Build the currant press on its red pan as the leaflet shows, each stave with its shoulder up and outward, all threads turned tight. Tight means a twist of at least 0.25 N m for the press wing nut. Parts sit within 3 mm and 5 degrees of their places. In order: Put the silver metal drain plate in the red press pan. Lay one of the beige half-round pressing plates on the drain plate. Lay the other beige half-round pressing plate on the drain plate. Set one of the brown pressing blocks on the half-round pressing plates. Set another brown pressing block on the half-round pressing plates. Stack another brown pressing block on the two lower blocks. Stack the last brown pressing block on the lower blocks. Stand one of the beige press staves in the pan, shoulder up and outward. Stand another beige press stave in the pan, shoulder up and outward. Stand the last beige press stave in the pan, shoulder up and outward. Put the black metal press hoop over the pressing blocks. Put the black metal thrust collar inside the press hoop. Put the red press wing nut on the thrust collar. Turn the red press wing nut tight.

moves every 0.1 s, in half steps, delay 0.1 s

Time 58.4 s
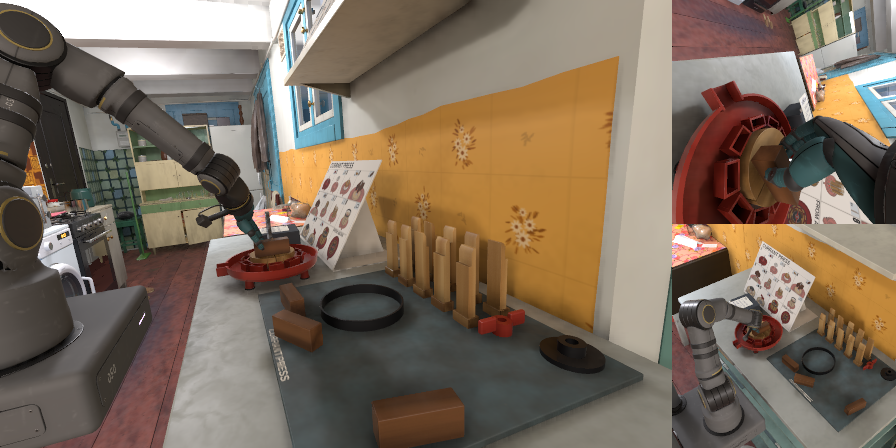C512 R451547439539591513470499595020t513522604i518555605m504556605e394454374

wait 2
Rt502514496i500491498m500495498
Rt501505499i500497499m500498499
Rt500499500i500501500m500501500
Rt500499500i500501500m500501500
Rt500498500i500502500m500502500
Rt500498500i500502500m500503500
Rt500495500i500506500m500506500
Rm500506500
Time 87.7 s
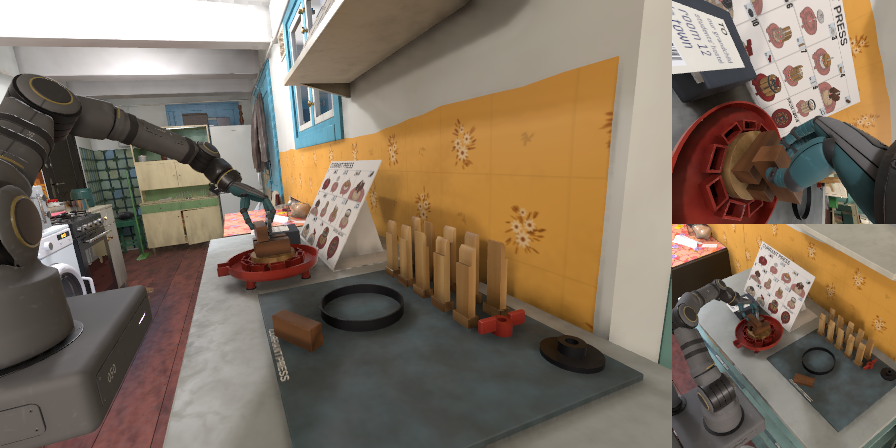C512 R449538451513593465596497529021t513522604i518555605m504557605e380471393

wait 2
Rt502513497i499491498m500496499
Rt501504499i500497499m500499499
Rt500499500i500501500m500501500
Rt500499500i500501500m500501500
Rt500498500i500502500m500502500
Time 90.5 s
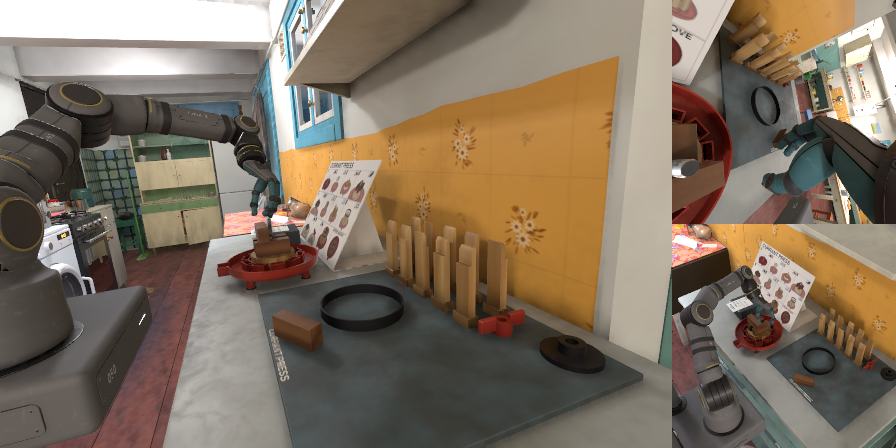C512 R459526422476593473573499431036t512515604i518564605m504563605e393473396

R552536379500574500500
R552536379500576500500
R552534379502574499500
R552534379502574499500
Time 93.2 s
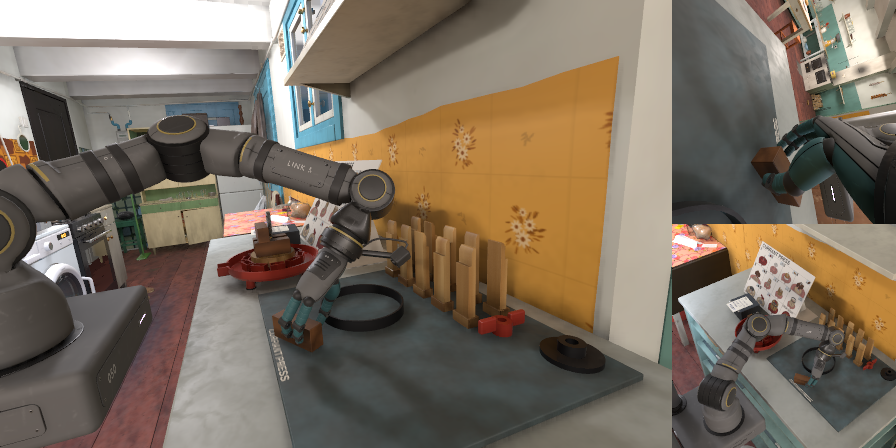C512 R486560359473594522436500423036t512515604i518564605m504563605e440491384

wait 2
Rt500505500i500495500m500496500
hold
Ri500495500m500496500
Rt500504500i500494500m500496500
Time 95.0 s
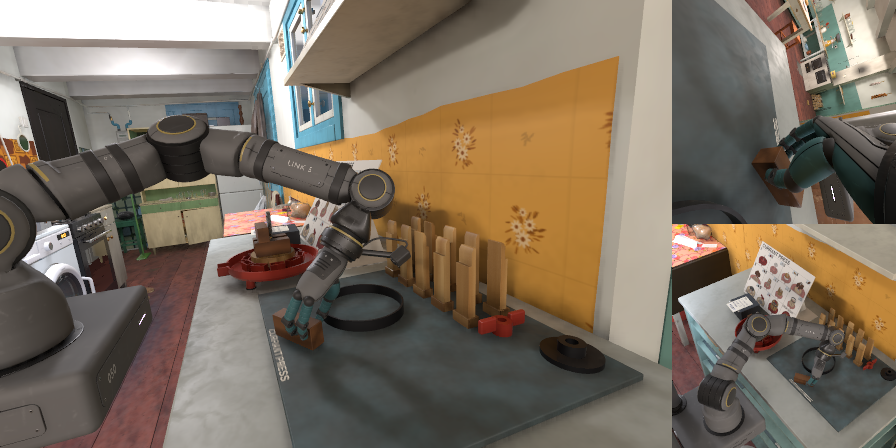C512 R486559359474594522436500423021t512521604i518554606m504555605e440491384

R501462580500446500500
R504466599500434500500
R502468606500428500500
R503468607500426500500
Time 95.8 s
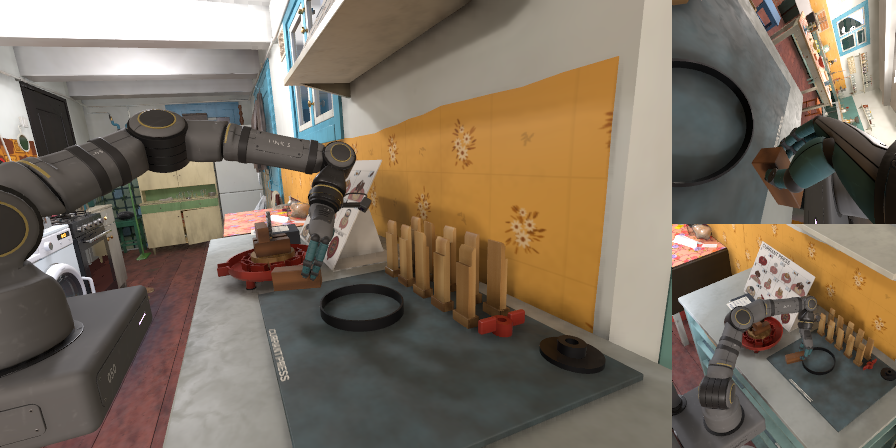C512 R487547388466594500500500400021t512521604i517554605m503555605e426487394

R500468606502428499500
R500468606502428499500
R498470605500428500500
R495472604500426500500
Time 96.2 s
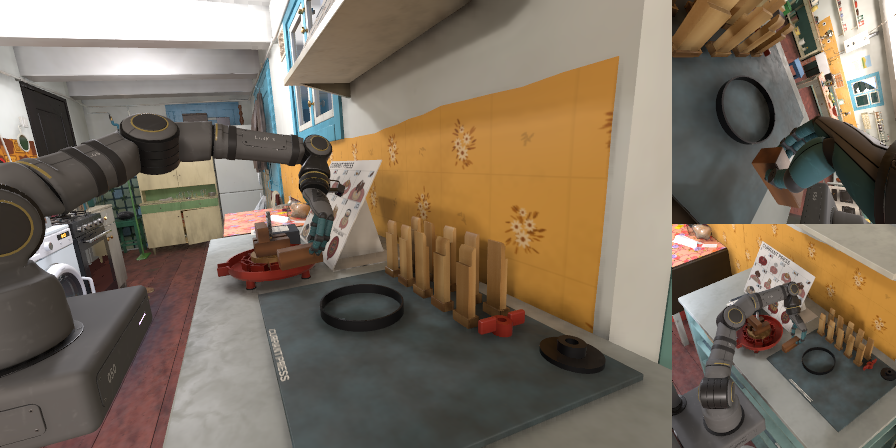C512 R487541405469594486541500409021t512521604i517554605m503555605e420487398

R487474600500428500500
R482476596502428499500
R472478593502428499500
R464482589502426499500
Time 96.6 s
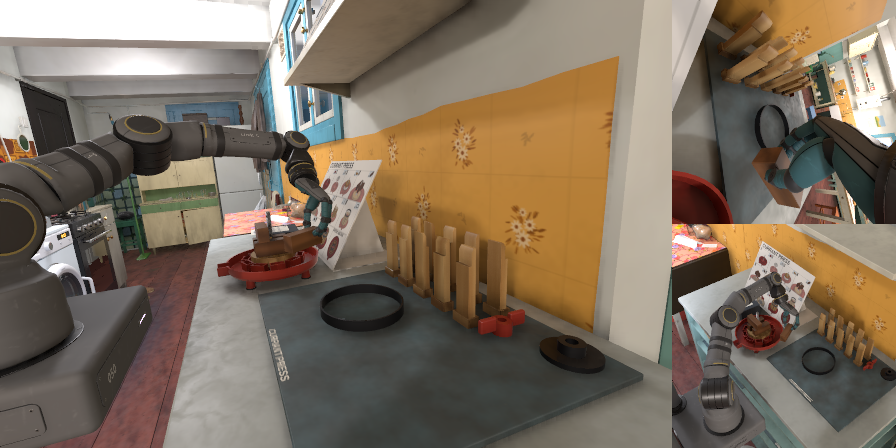C512 R485537423477594474575500434021t512521604i517554605m503555605e414487400

R457486586500426500500
R449490582500428500500
R444490580500428500500
R441492579502428499500
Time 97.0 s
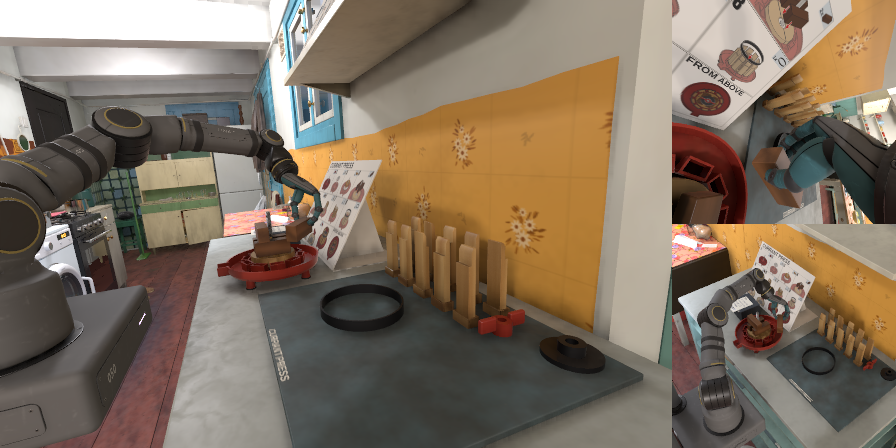C512 R479534438490594467596500472021t512521604i517554605m503555605e404483401

R442492576502428499500
R445494571500432500500e450474486
R451498558500442500500e460480489
R456506537500460500500
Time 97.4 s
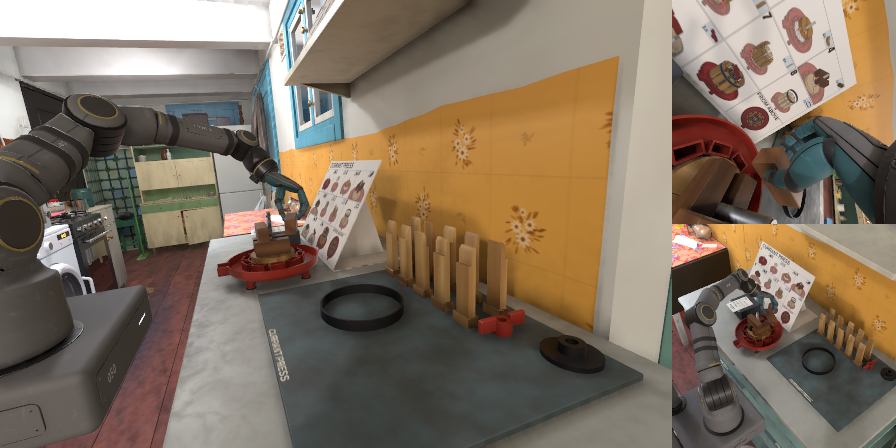C512 R469533452506594466598500518021t512521604i517554605m503555605e393476398

R468510518500476500500
R482508504
R494504500
hold
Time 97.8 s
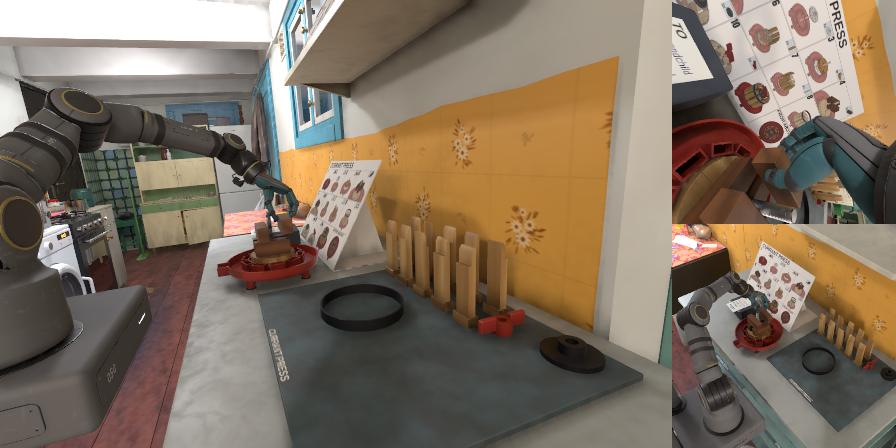C512 R464535456511594467595500532021t512521604i517554605m503555605e389475397

hold
Rt501518495
R499504498
R497514499497500499500
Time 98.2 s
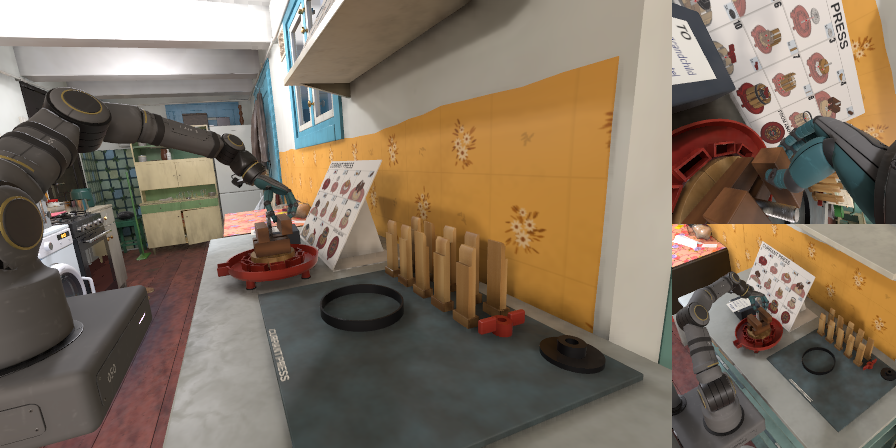C512 R463535456511594467595500532021t512521604i517554605m503555605e389475397

R496520499
R496522499495498498500
R496516499
hold
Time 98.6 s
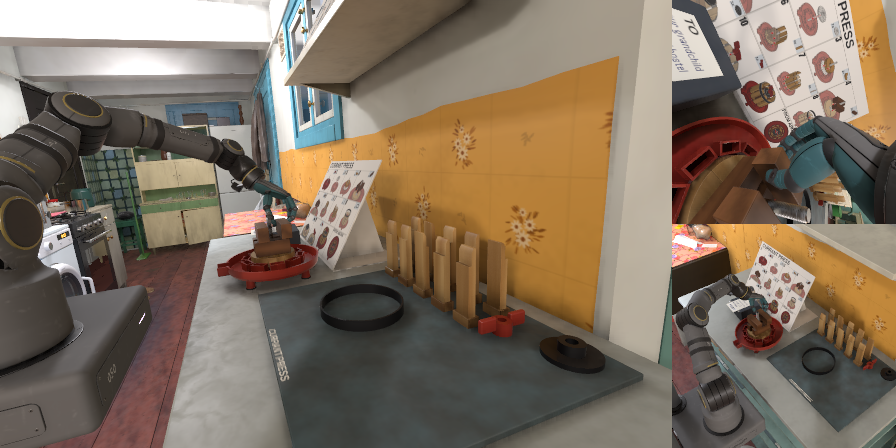C512 R462538456513593465594499533020t511521604i517554605m503555605e388477398

hold
R501502497
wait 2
Rt501509498i500493498m500498499
Rt499500500i500499500m500499500
Rt500499500i500501500m500501500
Rt500499500i500502500m500502500
Rt501499500i500502500m500503500
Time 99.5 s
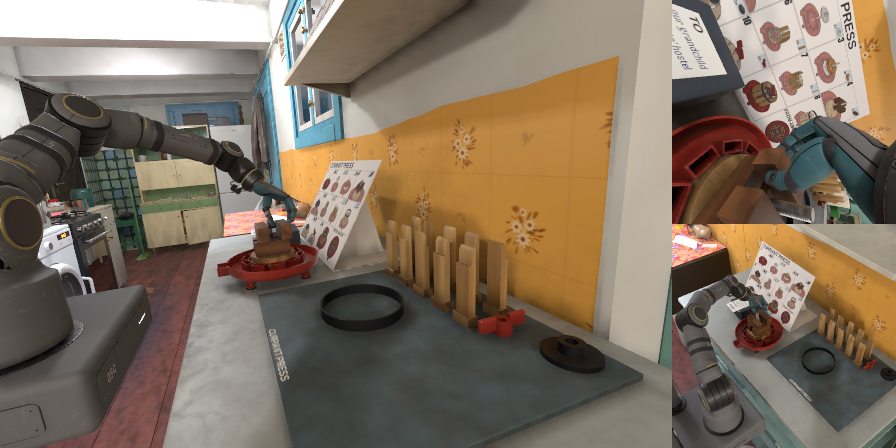C512 R462539456513593465594499533023t511519604i517555605m503556605e388477398

Rt500498500i500503500m500503500
Rt501494500i500507500m500506500
Rt501496500
Rt501498500m500504500
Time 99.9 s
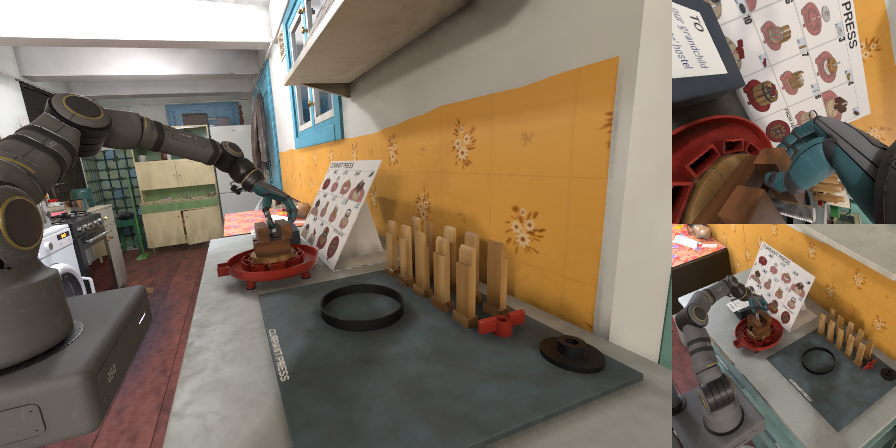C512 R462539456513593465594499533029t511517604i517559605m503559605e388477398

Rt501500500
R501490497i501501500
R501474497
R515462501503500501500
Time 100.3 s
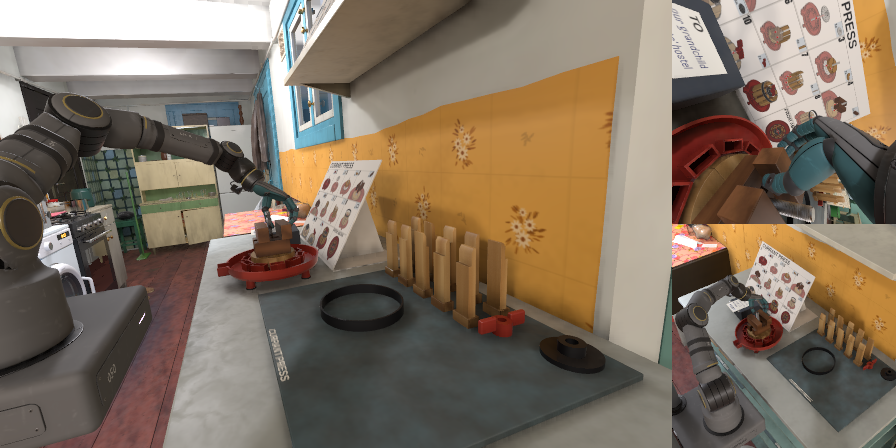C512 R462538456513593465594499533036t512515604i518563605m503563605e388477398

R538460510
R558468507515502505500
R564482494531502510500
R560492476547502517500
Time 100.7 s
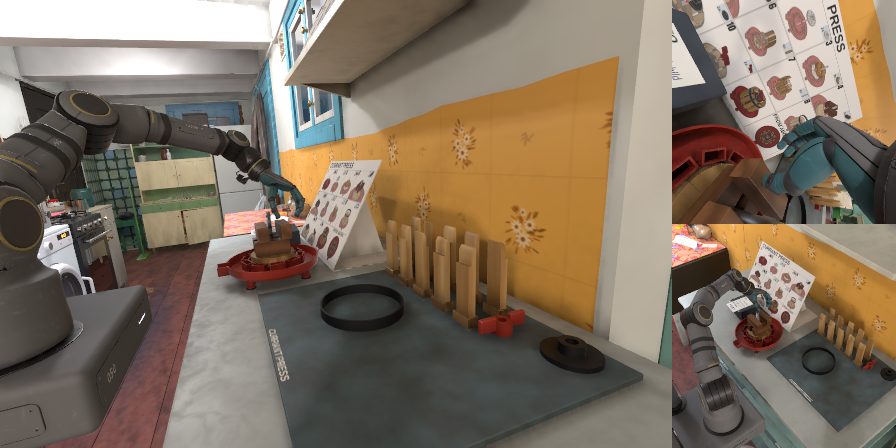C512 R468532458511594469595500533036t512515604i518564605m503563605e392476398

R552498466554500519500
R539512471547500517500
R523530481531500510500
R504538488
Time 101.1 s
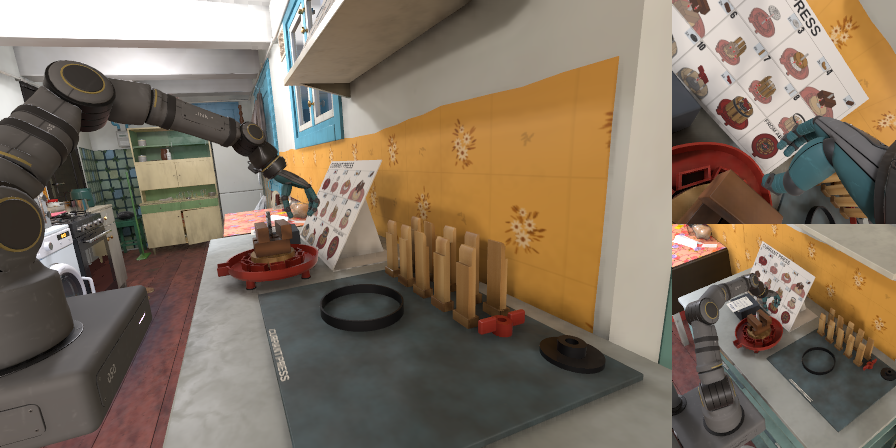C512 R476533454501600496595500532036t512515604i518564605m503563605e398467391

R490528491505500502500
R484512491
R481502490
R482500492
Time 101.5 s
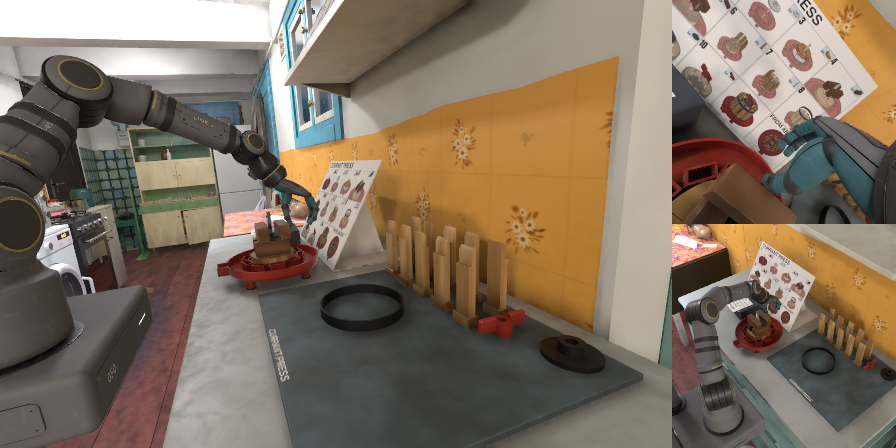C512 R475538453500600500595500532036t512515604i518564605m503563605e398466390

hold
hold
hold
hold
R509484501
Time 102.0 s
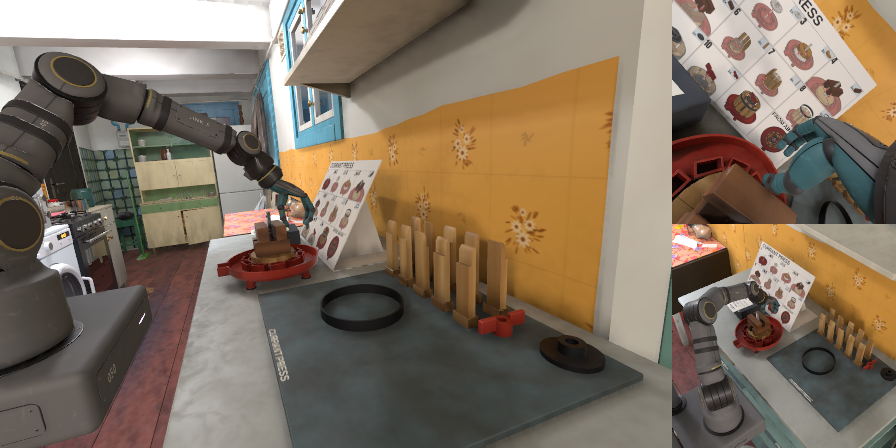C512 R472538452499600500595500532036t513515604i518564605m503563605e396465389

R514470503
R516456503
R513456502
R508468499
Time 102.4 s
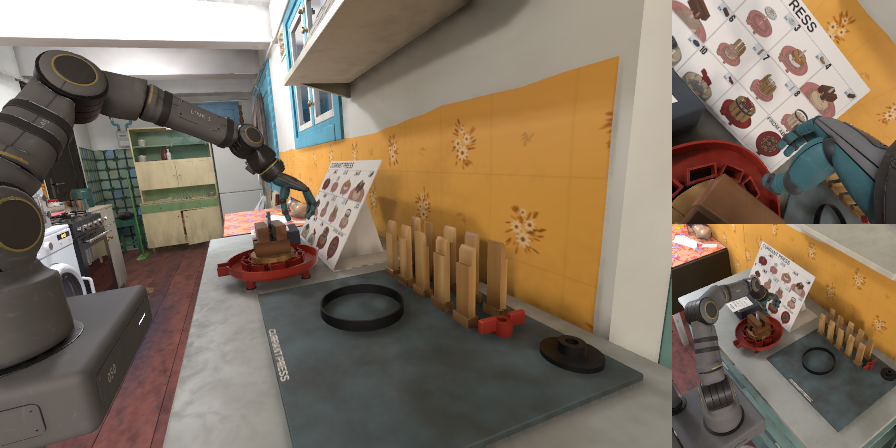C512 R474533453499600500595500532036t513515604i518564605m503563605e397464388

hold
R502496499
hold
hold
R514498486t500503500i500497500m500497500
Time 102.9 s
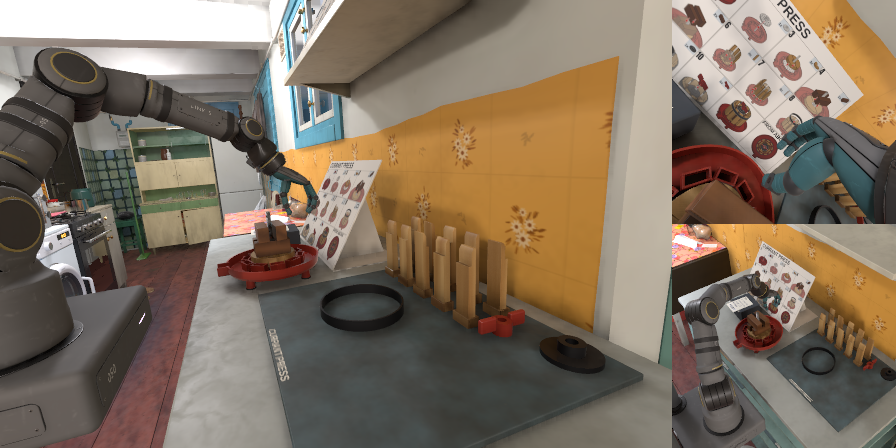C512 R475530453499600500595500532036t513515604i518564605m503563605e398464388

R528498473501500497500t500505500i500495500m500495500
R553498451t500505500i500495500
R572498434t500505500i500495500m500495500
R588498419t500504500i500496500
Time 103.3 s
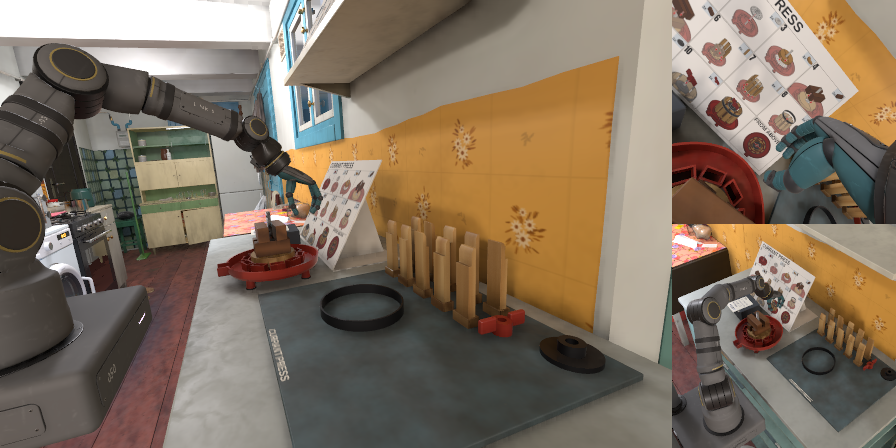C512 R480530448500600501595499532027t513519604i518559605m503559605e399463386

R597498410501502497500m500499500
R598498407t501508498i499494498m500497499
R600498406t500501500i500499500m500499500
R600496406501500497500t500506499i500496499m500498500
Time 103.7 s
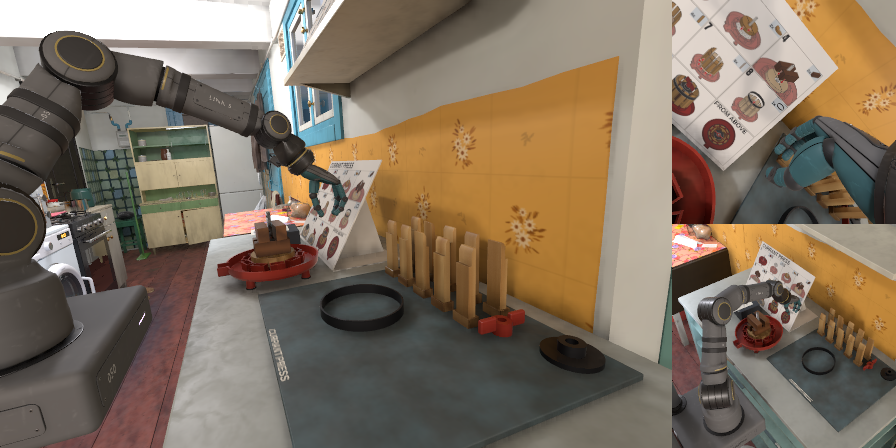C512 R496530434501600501595498531017t513525604i518553605m503556605e407461382

R602498406t499497501i500503501m500501501
R600496406501500497500
R600498406501500497500t500497501i500503501e563514473
R600498406i500501500
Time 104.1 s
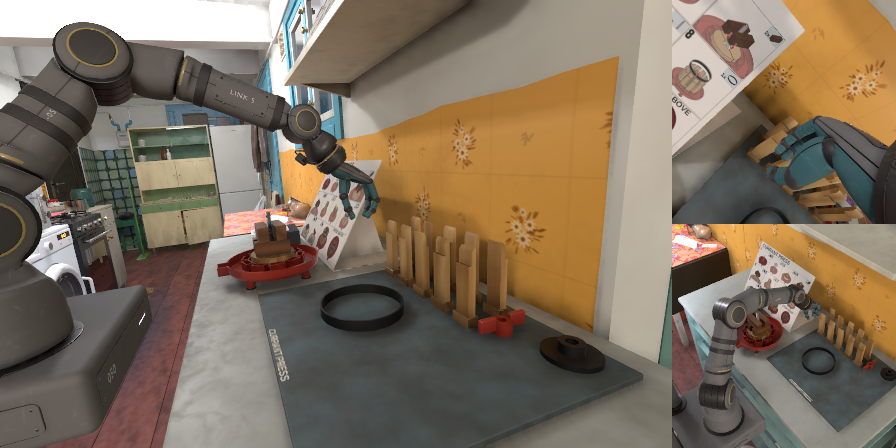C512 R513530418502600501595497531019t513524604i518555605m503556605e418461376

R600498406501500497500
R595498410501500496500
R586498420
R565506438
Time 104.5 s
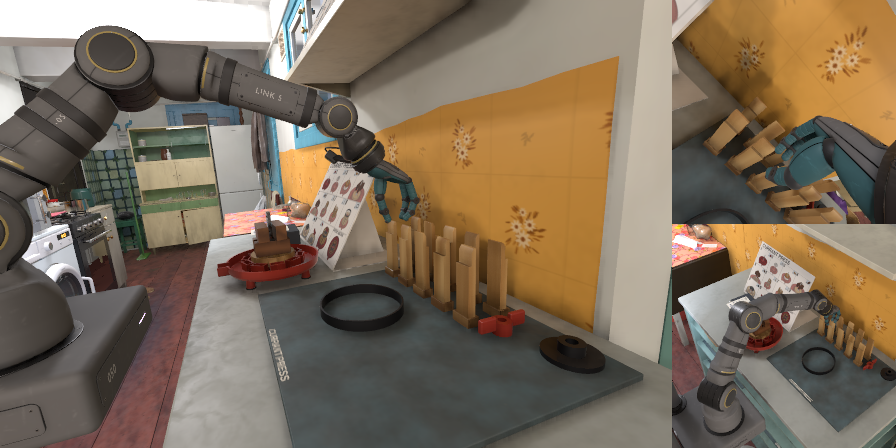C512 R529529403504600501595496532020t513523605i518556605m503556606e429464371

R545514458
R522514479
R510508492
R501502497
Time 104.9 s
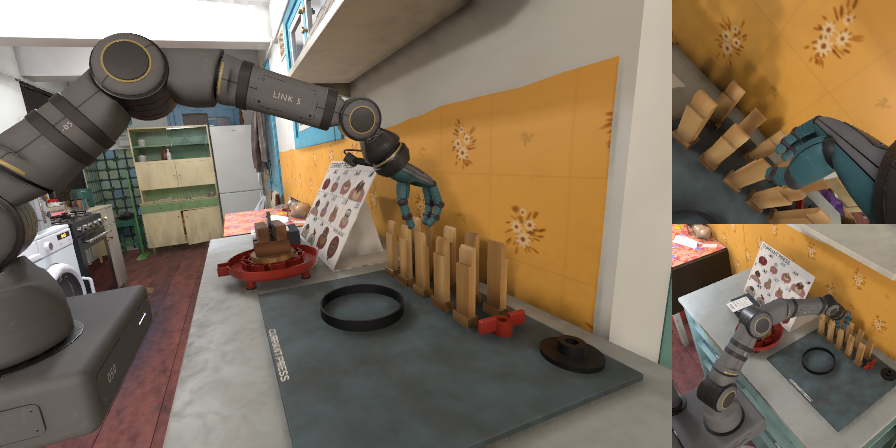C512 R537531396504600502595495532020t513523605i518556605m503556606e436468368

hold
hold
R500512500
R500526500
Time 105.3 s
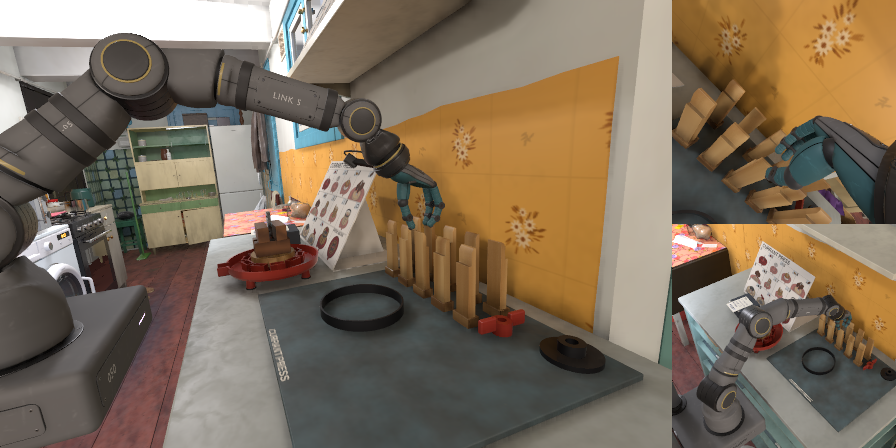C512 R537531396505600502595495531020t513523605i518556605m503556606e436468368

R500536500
R500536500
R500524500
hold
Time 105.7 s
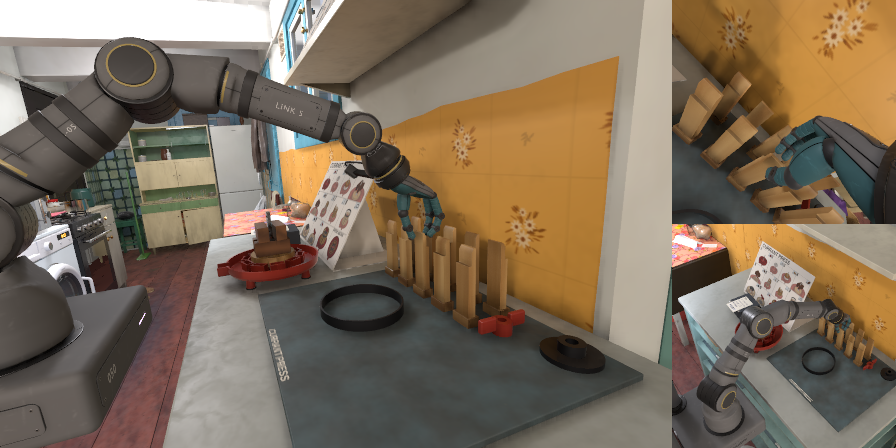C512 R537537396505600502595495532020t513523605i518556605m503556606e437470368

hold
hold
Rt500504500i500498500m500497500
Rt500506500i500496500m500494500
Rt500506500i500496500
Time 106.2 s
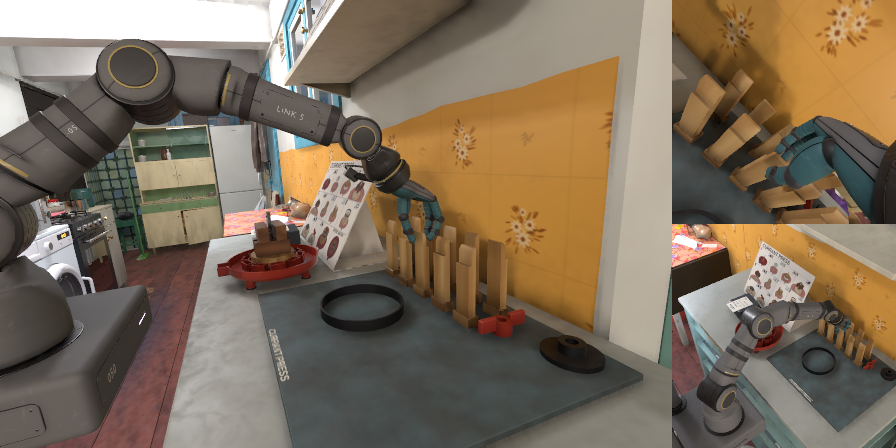C512 R537538396505600502595495531017t513525605i518555605m503555606e437470368

Rt500506499i500495500m500494499
Rt500506500i500495500m500494500
Rt500505500i500495500m500495500
Rt500499500i500495500m500499500
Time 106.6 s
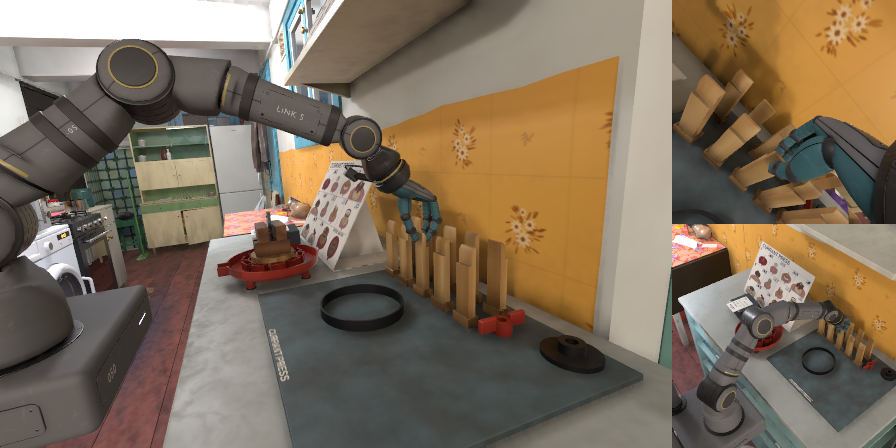C512 R537538396505600502595495531005t513531605i518549605m503548606e437470368

Rt500504498i500498499m500499499
Rt501509497i500497498m500498498
Rt501514495i500495497m500496498
R499498498
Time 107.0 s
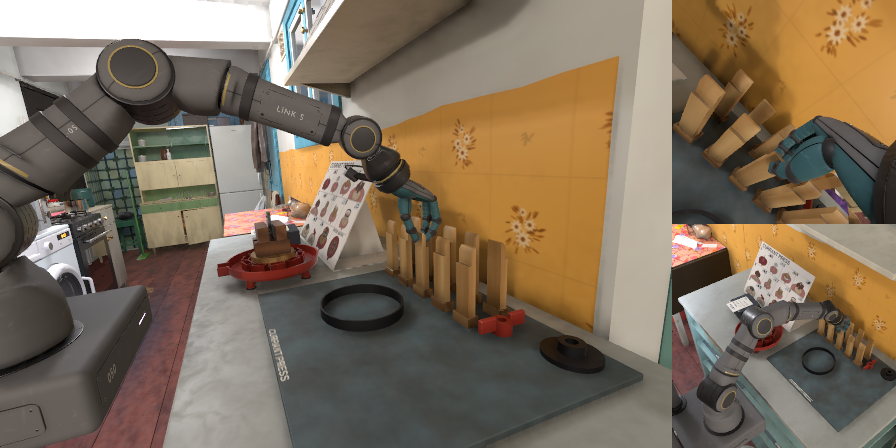C512 R537538396505600502595495531004t513531605i518548605m503548605e437470368

R497486497t501511496i499493498
R488470496502500499500
R472456499503502501500m501495498
R450452508505506502500
